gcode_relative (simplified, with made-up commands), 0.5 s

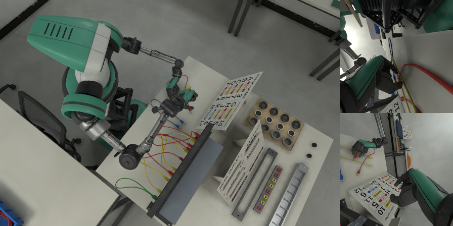R 540 -100 340, 57 0 -82, 0 100 0, 16, tips 15 25 124, 15 69 126, 6 44 74, -10 40 66, -22 39 59. L 454 75 15, 44 -68 -58, 84 54 1, 14, tips 15 -26 124, 15 -66 125, 6 -44 69, -10 -41 61, -22 -41 55. Base. Camera 474 -532 1310, -4 36 -93, 100 9 0

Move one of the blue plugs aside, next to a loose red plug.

T2 G91 G1 X2.6 Y-7.5 Z23.0 A0.0 B0.1 C1.1 S15.2
T2 M100 (index) 0.4 -1.7 0.6
T2 M100 (middle) 0.1 0.0 0.9
T2 M100 (ring) 0.1 0.0 1.8
T2 M100 (little) 0.6 1.6 4.7
